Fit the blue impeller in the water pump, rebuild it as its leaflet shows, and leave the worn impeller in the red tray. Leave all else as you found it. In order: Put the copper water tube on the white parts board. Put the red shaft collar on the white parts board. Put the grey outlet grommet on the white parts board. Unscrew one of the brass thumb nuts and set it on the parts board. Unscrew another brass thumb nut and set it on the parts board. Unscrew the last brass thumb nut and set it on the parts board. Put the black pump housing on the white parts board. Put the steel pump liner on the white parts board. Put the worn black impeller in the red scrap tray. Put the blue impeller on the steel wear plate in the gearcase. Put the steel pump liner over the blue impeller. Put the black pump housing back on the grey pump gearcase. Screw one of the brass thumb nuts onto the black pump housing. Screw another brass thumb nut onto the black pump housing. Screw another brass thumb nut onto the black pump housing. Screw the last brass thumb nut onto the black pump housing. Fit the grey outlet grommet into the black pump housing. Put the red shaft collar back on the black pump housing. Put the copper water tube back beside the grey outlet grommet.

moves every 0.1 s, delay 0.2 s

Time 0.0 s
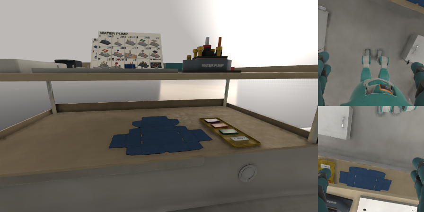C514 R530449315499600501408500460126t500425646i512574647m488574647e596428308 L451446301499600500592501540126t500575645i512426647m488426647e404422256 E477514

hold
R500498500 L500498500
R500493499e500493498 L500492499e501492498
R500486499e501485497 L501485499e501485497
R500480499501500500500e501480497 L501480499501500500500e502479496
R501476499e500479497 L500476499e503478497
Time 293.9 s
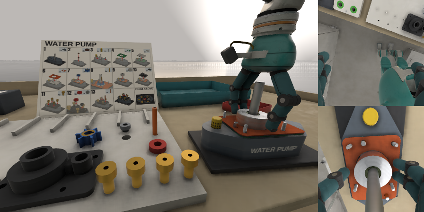C518 R548525315501600500490500600069t500457645i512543646m488543647e618452292 L410447244500600499588501548126t500575645i512426647m488426647e389423182 E471518

Rt500504500i500496500m500496500
Rt500512500i500488500m500488500
Rt500512500i500488500m500488500
Rt500503500i500497500m500497500
Rt500502499i500499499m500499499
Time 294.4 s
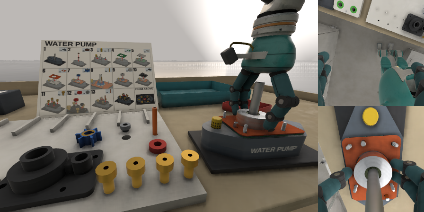C518 R548525315500600500490500600055t500464645i512536647m488536647e618452292 L410447244500600499588501548126t500575645i512426647m488426647e389423182 E471518

Rt500508498i500494498m500494498
Rt500514497i500490498m500489498
hold
Rt500515497i500487498m500487498
Rt500515497
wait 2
R500493500
R500487500
R500484500
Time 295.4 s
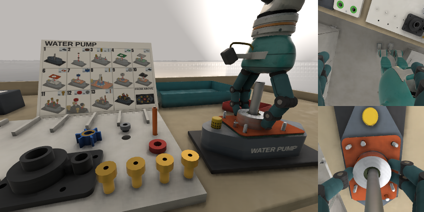C518 R548525315500600500490500600051t500466645i512534646m488534646e618452292 L410447244500600499588501548126t500575645i512426647m488426647e389423182 E471518

R500482500
R500475500
R499468501
R499461501
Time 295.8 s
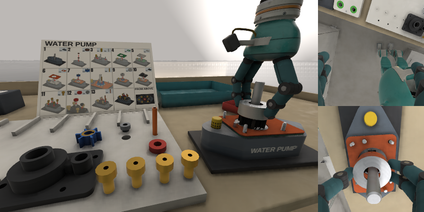C518 R548518315500600500490500600051t500466645i512534646m488534646e618450290 L410447244500600499588501548126t500575645i512426647m488426647e389423182 E471518

R496460500
R477474497500500500500e483499517
R455491494500499500500
R442504494500498500500
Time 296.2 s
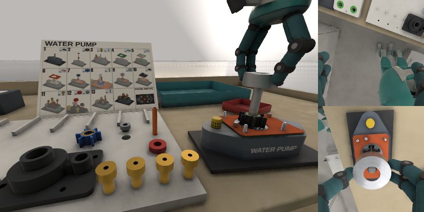C518 R548502315500600500490500600051t500466645i512534646m488534646e618447290 L410447244500600499588501548126t500575645i512426647m488426647e389423182 E471518

R438512493500497500500
R439518492500496500500
R441521492500496501500e443513528
R443524493500497501500
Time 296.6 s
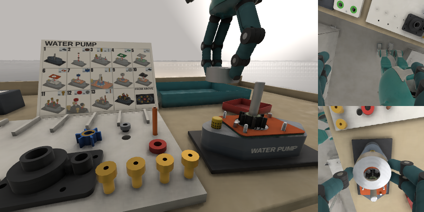C518 R521503312501600500486500599051t500466645i512534646m488534646e592454311 L410447244500600499588501548126t500575645i512426647m488426647e389423182 E471518

R444528493500497501500
R448534493500497501500
R453538494500497501500
R465538496
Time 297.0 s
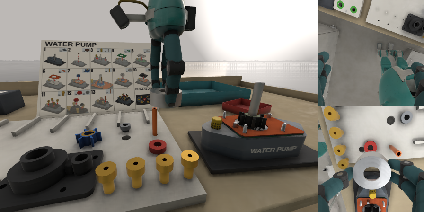C518 R499513309501600500482500598051t500466645i512534646m488534646e573459317 L410447244500600499588501548126t500575645i512426647m488426647e389423182 E471518

R478536497
R490528499
R497517500
R500508500
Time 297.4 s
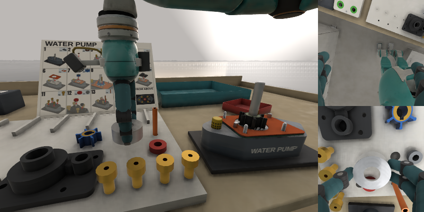C518 R482531307501600500479500598051t500466645i512534646m488534646e556471319 L410447244500600499588501548126t500575645i512426647m488426647e389423182 E471518

R500502500
hold
hold
R501502500
R501503500
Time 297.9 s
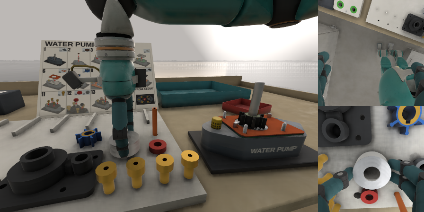C518 R482534307500600500479500598051t500466645i512534646m488534646e556472319 L410447244500600499588501548126t500575645i512426647m488426647e389423182 E471518

R500504500
R500503500
hold
R500501500
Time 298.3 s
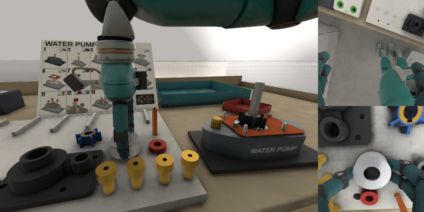C518 R482536307500600500479500598051t500466645i512534646m488534646e556473319 L410447244500600499588501548126t500575645i512426647m488426647e389423182 E471518

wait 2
Rt500508498i500494499m500494499
R500500500t500499500i500499500m500499500
Rt500499500i500501500m500501500
Rt500498500i500503500m500503500
Rt500497500i500504500m500504500
R500499500t500492500i500508500m500508500
R500493500i500506500m500506500
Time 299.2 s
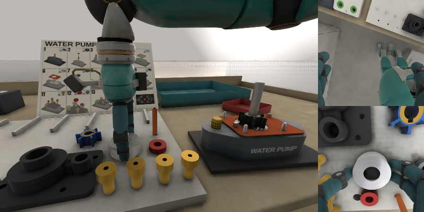C518 R482536307500600500479500598055t500464645i512536646m488536646e556473319 L410447244500600499588501548126t500575645i512426647m488426647e389423182 E471518

R500486500
R500485500
R500489500
R500494500
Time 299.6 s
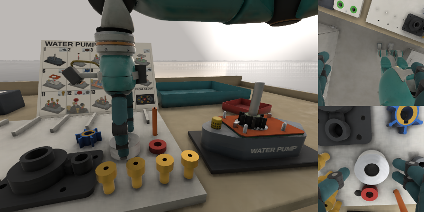C518 R482532307500600500480500598069t500456645i512542646m488542646e556472319 L410447244500600499588501548126t500575645i512426647m488426647e389423182 E471518

R500498500500499500500
hold
hold
R502490500t500509500i500491500m500491500e502490500
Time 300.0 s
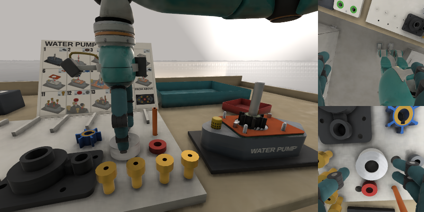C518 R482529307500600500479500598069t500456645i512542646m488542646e556470319 L410447244500600499588501548126t500575645i512426647m488426647e389423182 E471518

R507479501500499500500t500503500i500498500m500498500
R518473503500492500500t500507500i500495500m500495500
R529474504500483500500t500505500i500495500m500495500
R534479505500472500500
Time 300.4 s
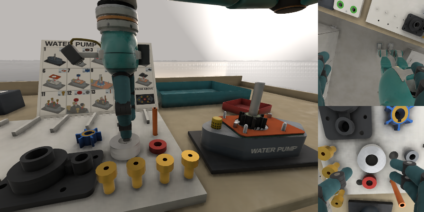C518 R486522307500600500474500596060t500461645i512538646m488538646e560465319 L410447244500600499588500548126t500575645i512426647m488426647e389423181 E471518

R533485505500464499500t500505500i500495500m500495500
R530490504500461499500t500501500i500499500m500499500
R528494503499461500500t500507499i500495499m500495499
R528495504500461500500t500501500i500498500m500498500
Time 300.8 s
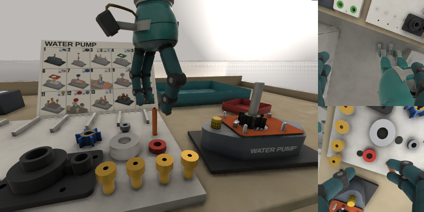C518 R498515309500600501436499577049t500467645i512533646m488533646e571462318 L410447244500600499588501548126t500575645i512426647m488426647e389423182 E471518

R526496504500461500500t500504500i500497500m500496500
R526497503500460499500t500499501i500500501m500500501
R526498503500460499500e525495490
R525499503499461500500t500498500e525494489
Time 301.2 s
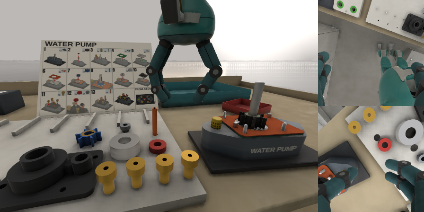C518 R510513311499600500404499527043t500470645i512530646m488530646e584461315 L410447244500600499588500548126t500575645i512426647m488426647e389423182 E471518

R525500504499460500500t500499500
R525500504500460500500
R525500503500460500500
R526501503500460499500
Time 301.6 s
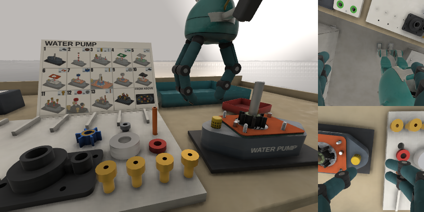C518 R523512313499600500408500461045t500469645i512531647m488531647e598458309 L410447244500600499588501548126t500575645i512426647m488426647e389423182 E471518

R526502503500461499500
R526503504500460500500
R527504504499461500500
R527506503500466500500
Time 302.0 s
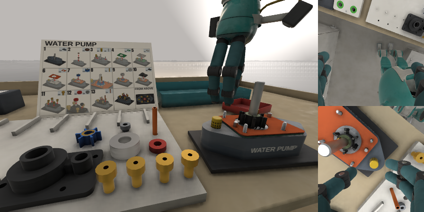C518 R533513314500600500441500420045t500469645i512531647m488531647e606457303 L410447244500600499588500548126t500575645i512426647m488426647e389423182 E471518

R525508503500472500500
R519509502500482500500
R513509501500492500500
R506506501
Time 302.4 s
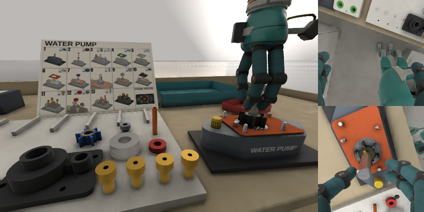C518 R546516315500600500486500401045t500469645i512531647m488531647e617453293 L410447244500600499588500548126t500575645i512426647m488426647e389423182 E471518

hold
hold
R500500500
R500501500
R500505501500499500500
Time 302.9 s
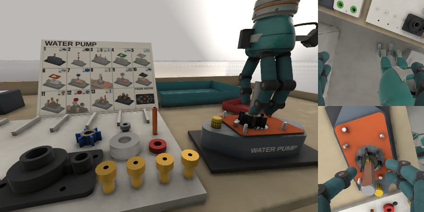C518 R547518316500600500488500401045t500469645i512531647m488531647e618453292 L410447244500600499588501548126t500575645i512426647m488426647e389423182 E471518

R499510502
R499512502
R500512500
R500510500
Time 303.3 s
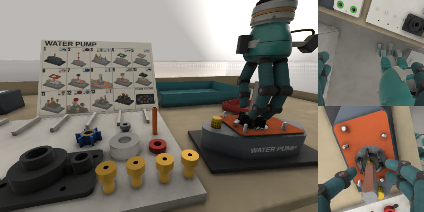C518 R547521316500600500489500401045t500469645i512531647m488531647e618453292 L410447244500600499588501548126t500575645i512426647m488426647e389423182 E471518

R500508500
R500505500
hold
hold
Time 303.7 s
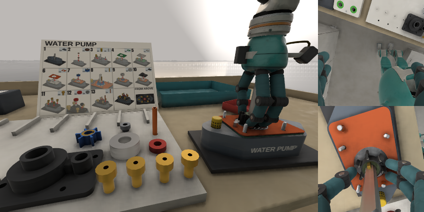C518 R547525316500600500489500401045t500469645i512531647m488531647e618455293 L410447244500600499588501548126t500575645i512426647m488426647e389423182 E471518

hold
Rt500505500i500495500m500494500
hold
Rt500505500i500495500m500494500
Rt500505500i500495500m500494500
Rt500505500i500495500m500494500
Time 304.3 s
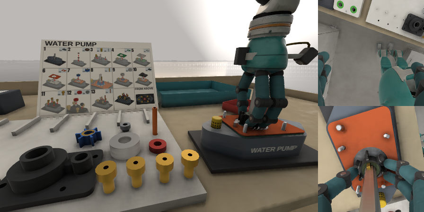C518 R547525316500600500489500401037t500473645i512527647m488526647e617455293 L410447244500600499588501548126t500575645i512426647m488426647e389423182 E471518

Rt500505500i500495500m500494500
Rt500505500i500495500m500494500
Rt500500499i500499500m500494500
Rt500499500m500494500
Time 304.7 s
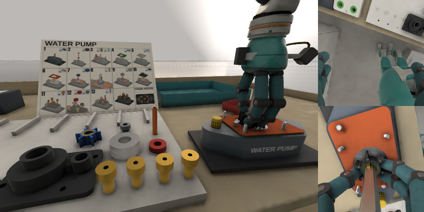C518 R547525316500600501489500401027t500477646i512522647m488520647e617455293 L410447244500600499588501548126t500575645i512426647m488426647e389423182 E471518

Rm500494500
Rm500494500
Rm500494500
Rt500501500m500498499
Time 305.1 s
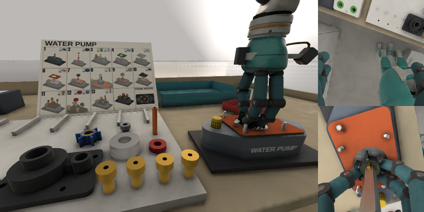C518 R547525316500600500489500401024t500476646i512522647m488513647e617455293 L410447244500600499588501548126t500575645i512426647m488426647e389423182 E471518

Rt500506498i500496499m500496498
Rt500510497i500493498m500493497
Rt500512496i500491497m500490496
Rt500508498i500494499m500493497
Rm500493497
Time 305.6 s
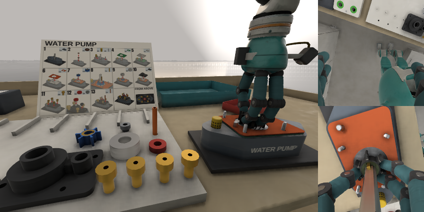C518 R547525316500600500489500401021t500478645i512520647m488512647e617455293 L410447244500600499588501548126t500575645i512426647m488426647e389423182 E471518

hold
Ri500495498
hold
R500497500
R500492500
R500488500
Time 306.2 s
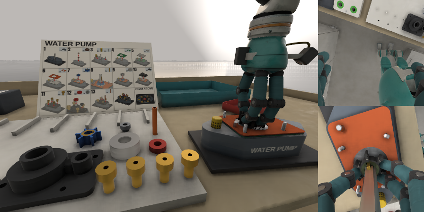C518 R547525316500600500489500401021t500478646i512520646m488511647e617455293 L410447244500600499588501548126t500575645i512426647m488426647e389423182 E471518

R500486500
R500486501
R500486501
R500482500
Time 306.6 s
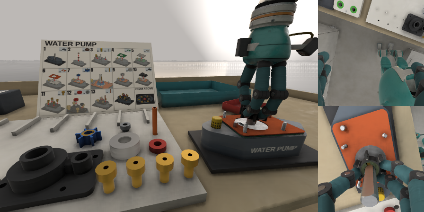C518 R547520316500600501489501401021t500478646i512520646m488511647e618453292 L410447244500600499588501548126t500575645i512426647m488426647e389423182 E471518

R500474500
R501467502
R502462504
R510467517500503499500
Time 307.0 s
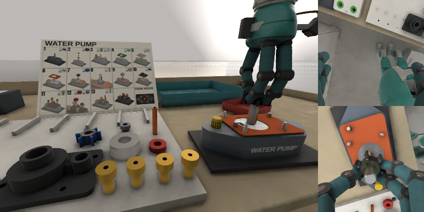C518 R547510316500600501489500401021t500478646i512520646m488511647e618451291 L410447244500600499588501548126t500575645i512426647m488426647e389423182 E471518

R522482538500509499500t500508497i500491498m500490496e501495497
R530497550499516500500t500509497
R532503555500523500500t500508497i500492498
R533508556501527499500t500510497
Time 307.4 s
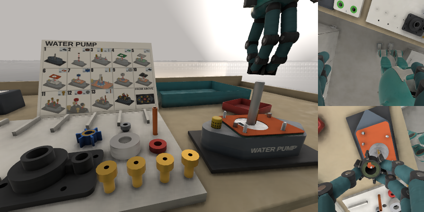C518 R553499327500600500479500402021t500478646i512520646m488512647e618449290 L410447244500600499588501548126t500575645i512426647m488426647e389423182 E471518

R533510556501529499500t500511496
R533512555501530499500
R533514556501530499500i500492497
R532517554501528499500
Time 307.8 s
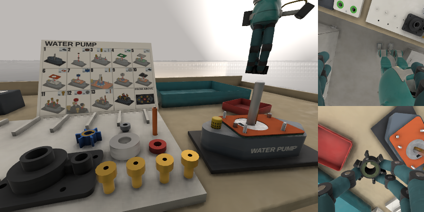C518 R566502349500600499447499415020t500478645i512520647m488511647e616452294 L410447244500600499588501548126t500575645i512426647m488426647e389423182 E471518

R530520551501524499500e476513521
R523525539502516499500e479513518
R513530522502507499500e489514510
R505535509
